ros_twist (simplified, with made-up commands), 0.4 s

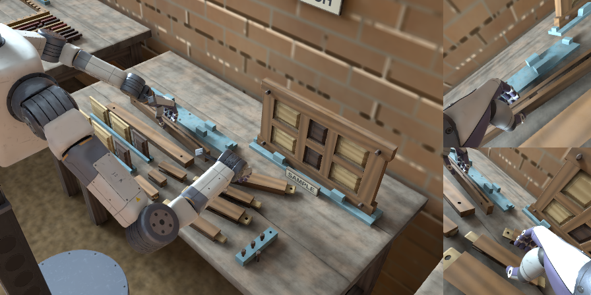R 512 -349 55, -6 16 -99, 93 36 0, 47, tips 15 16 124, 21 78 125, 4 78 125, -12 78 122, -27 80 109. L 583 55 33, -2 -13 -99, -99 13 0, 20, tips 16 -28 124, 21 -64 125, 4 -63 125, -13 -61 122, -28 -60 109. Base. Camera -209 -1052 1098, 52 54 -66, 72 -69 1

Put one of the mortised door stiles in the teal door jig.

right_twist: {linear: {x: 0.000, y: 0.000, z: 0.000}, angular: {x: 0.00, y: 0.00, z: 0.00}}
right_gripper: {position: 0.047}
right_thumb: {thumb_x: 0.000, thumb_y: 0.000, thumb_z: 0.000}
right_index: {index_x: 0.000, index_y: 0.000, index_z: 0.000}
right_middle: {middle_x: 0.000, middle_y: 0.000, middle_z: 0.000}
right_ring: {ring_x: 0.000, ring_y: 0.000, ring_z: 0.000}
right_little: {little_x: 0.000, little_y: 0.000, little_z: 0.000}
left_twist: {linear: {x: 0.000, y: 0.000, z: 0.009}, angular: {x: 0.00, y: 0.00, z: 0.00}}
left_gripper: {position: 0.006}
left_thumb: {thumb_x: 0.000, thumb_y: 0.000, thumb_z: 0.000}
left_index: {index_x: 0.000, index_y: 0.000, index_z: 0.000}
left_middle: {middle_x: 0.000, middle_y: 0.000, middle_z: 0.000}
left_ring: {ring_x: 0.000, ring_y: 0.000, ring_z: 0.000}
left_little: {little_x: 0.000, little_y: 0.000, little_z: 0.000}
cmd_vel: {linear: {x: 0.000, y: 0.000}, angular: {z: 0.000}}
